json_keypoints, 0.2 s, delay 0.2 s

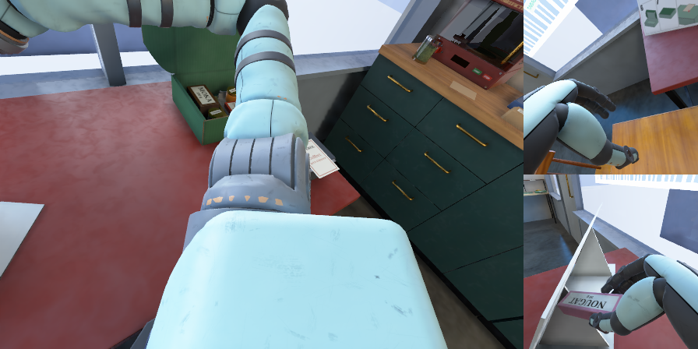R 486 -274 1021, 12 71 -70, 98 -19 -2, 26, tips 12 18 105, 18 56 105, 3 56 106. L 457 359 1083, 0 0 -100, -94 35 0, 53, tips 13 -7 104, 18 -72 105, 3 -72 105. Base. Head -86 50. Camera 120 -77 1264, -14 -64 -75, -97 -7 24
{"right": {"points": [471.5, -358.7, 1104.6, 464.1, -269.6, 1021.4, 508.9, -278.2, 1020.7], "thumb": [11.7, 17.8, 104.6], "index": [17.8, 56.1, 105.1], "middle": [3.4, 56.0, 105.5]}, "left": {"points": [456.7, 358.8, 1203.1, 422.8, 371.7, 1083.1, 490.8, 346.2, 1083.1], "thumb": [12.7, -6.7, 104.5], "index": [17.8, -72.0, 105.4], "middle": [3.1, -71.9, 105.3]}, "base": [0.0, 0.0, 0.000], "head": [-1.501, 0.873]}

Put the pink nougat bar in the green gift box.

{"right": {"points": [474.6, -353.4, 1105.1, 472.1, -265.6, 1021.8, 502.5, -270.7, 1021.2], "thumb": [13.3, 24.6, 103.2], "index": [17.4, 51.6, 103.8], "middle": [3.7, 53.6, 104.2]}, "left": {"points": [456.6, 358.7, 1203.3, 422.6, 371.6, 1083.3, 490.6, 346.1, 1083.3], "thumb": [12.9, -6.9, 104.4], "index": [17.9, -71.5, 105.2], "middle": [3.2, -72.2, 105.4]}, "base": [0.0, 0.3, 0.001], "head": [-1.499, 0.873]}
